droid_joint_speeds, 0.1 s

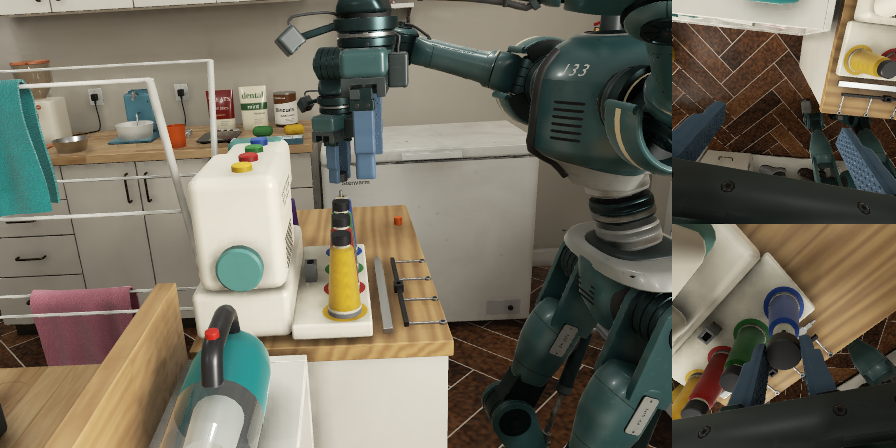R joints 109 32 -104 93 -74 86 95, 484 -135 193, 0 0 -100, -61 -79 0, 30. L joints 133 43 -121 77 -61 97 -167, 501 306 328, 0 0 -100, -26 -96 0, 110. Torso joints 439. Base. Camera 618 960 480, -10 -94 -33, -99 13 -5

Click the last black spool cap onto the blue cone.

[-0.10, 0.00, -0.05, 0.04, -0.09, -0.11, 0.07, 0.99, 0.00, 0.00, 0.00, -0.01, 0.00, 0.00, 0.00, 0.00, 0.000, 0.000, 0.000, 0.00]
